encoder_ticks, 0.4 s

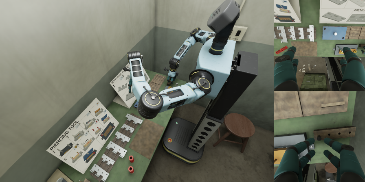R joints 66 59 -109 124 -125 67 -9, 310 -198 66, -1 0 -100, -10 -99 0, 22, tips 19 -19 131, 19 19 131, -19 19 131, -19 -19 131. L joints 112 61 -100 114 -76 94 -37, 424 236 362, 0 0 -100, 0 -100 0, 112, tips 19 66 131, 19 -66 131, -19 -66 131, -19 66 131. Torso joints 791. Base. Camera 84 742 1002, 37 -54 -75, -87 -49 -8
2794,2715,812,3461,626,2806,1945,22,19,-19,131,19,19,131,-19,19,131,-19,-19,131,3325,2739,911,3350,1180,3121,1630,112,19,66,131,19,-66,131,-19,-66,131,-19,66,131,791,0,0,2048

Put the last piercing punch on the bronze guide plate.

2773,2700,805,3432,604,2785,1948,22,19,-20,131,19,19,131,-19,19,131,-19,-19,131,3325,2739,911,3350,1180,3121,1630,112,19,66,131,19,-66,131,-19,-66,131,-19,66,131,791,0,0,2048
